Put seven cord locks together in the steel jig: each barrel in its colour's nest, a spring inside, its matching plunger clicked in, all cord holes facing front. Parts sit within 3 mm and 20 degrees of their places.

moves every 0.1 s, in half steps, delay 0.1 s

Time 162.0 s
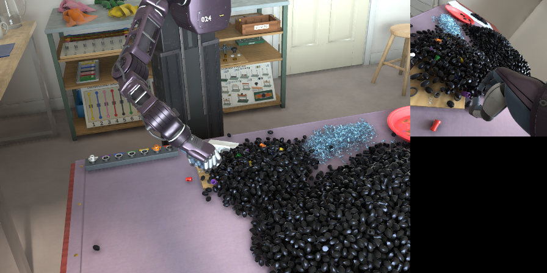C530 R489668499504598517597500477010t514524590i515555591m505537562r492534555l482533550e440615554

R509538499
R501524503
hold
hold
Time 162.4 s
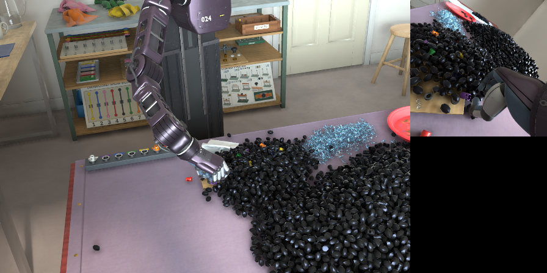C530 R491674498504598517598500478010t514524590i515555591m505537562r492534555l482533550e445616553

R499498502
hold
hold
hold
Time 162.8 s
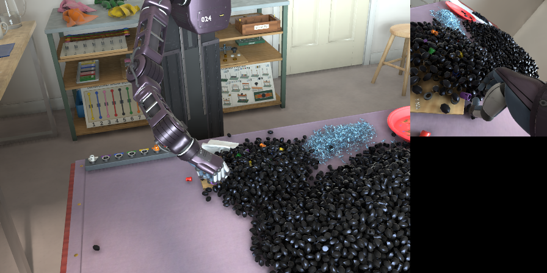C530 R491674498504598517598500478010t514524590i515555591m505537562r492534555l482533550e444616553

R498498504
hold
R499498502
hold
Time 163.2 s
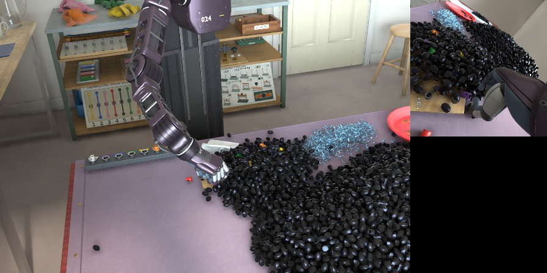C530 R490674498504598517598500478010t514524590i515555591m505537562r492534555l482533550e444616553

hold
hold
hold
hold
